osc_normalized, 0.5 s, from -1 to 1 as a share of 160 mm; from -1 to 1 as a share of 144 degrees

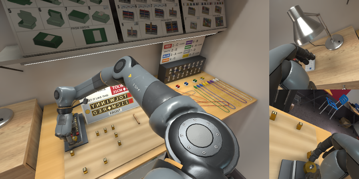R 551 -136 936, 0 -1 -100, -64 77 -1, 10, tips 16 28 123, 25 65 125, 6 44 64, -13 42 57. L 568 208 1302, 0 0 -100, -100 0 0, 96, tips 17 13 122, 29 -106 123, 6 -107 125, -18 -107 121. Base. Head -51 38. Camera 104 -68 1494, 50 -61 -61, -78 -63 0

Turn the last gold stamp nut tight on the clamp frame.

[0.013, -0.016, 0.002, 0.001, -0.002, -0.279, 1.00, 0.000, 0.000, 0.000, 0.000, 0.000, 0.000, 0.000, 0.000, 0.000, -0.001, 0.007, -0.007, 0.000, 0.000, 0.000, 0.000, 0.000, 0.000, -1.00, 0.000, 0.000, 0.000, 0.000, 0.000, 0.000, 0.000, 0.000, 0.000, 0.000, 0.000, 0.000, 0.000, 0.000, 0.000, 0.000, 0.000]
